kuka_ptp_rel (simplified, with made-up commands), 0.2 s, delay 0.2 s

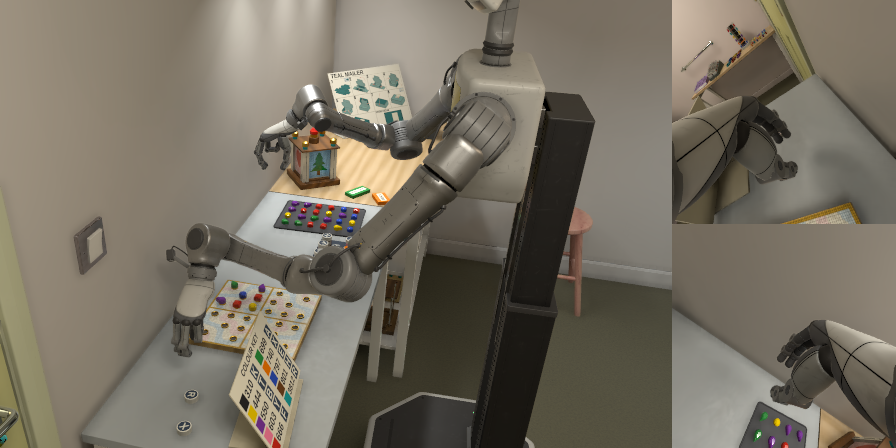R joints 24 37 -24 115 23 -86 40, 639 -280 252, 0 0 -100, 100 0 0, 39, tips 14 23 134, 25 78 135, 7 78 136, -11 44 71. L joints 33 23 -35 67 5 -103 120, 656 366 77, 2 0 -100, 6 -100 0, 39, tips 14 -23 134, 25 -79 136, 7 -79 136, -11 -43 71. Torso joints 877. Base. Camera 159 1407 990, 14 -87 -47, -98 -19 4

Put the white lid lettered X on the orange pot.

R: PTP_REL {A1 0.09, A2 0.03, A3 0.03, A4 0.10, A5 0.07, A6 -0.17, A7 0.03}
R: GRIP(39.4)
L: PTP_REL {A1 -0.26, A2 1.54, A3 3.61, A4 -2.55, A5 1.41, A6 -0.98, A7 2.44}
L: GRIP(39.7)
SET_torso({t1 -1.2})
